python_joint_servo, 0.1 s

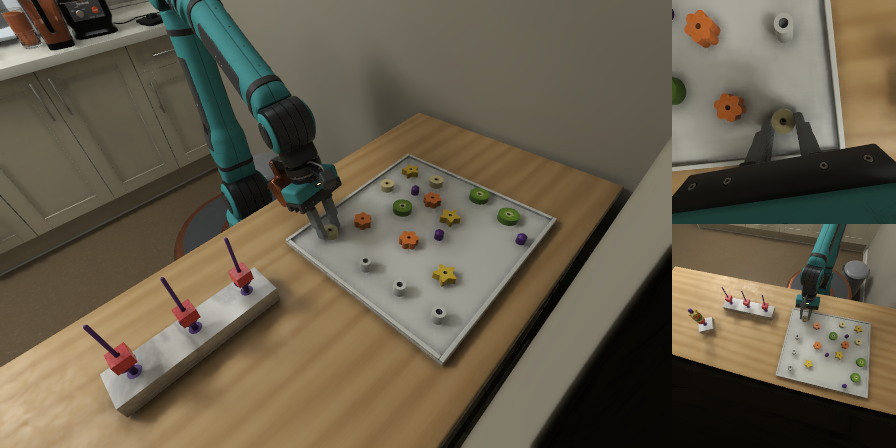R joints 4 -16 128 7 48 162, 542 -16 26, 33 6 -94, 17 -98 0, 30. Camera 974 -306 540, -58 42 -70, 63 77 -6
arm.servo_j([0.072, -0.275, 2.238, 0.115, 0.845, 2.833])
arm.gripper.move(0.030)

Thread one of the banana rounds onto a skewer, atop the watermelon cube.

arm.servo_j([0.075, -0.288, 2.197, 0.111, 0.898, 2.838])
arm.gripper.move(0.028)
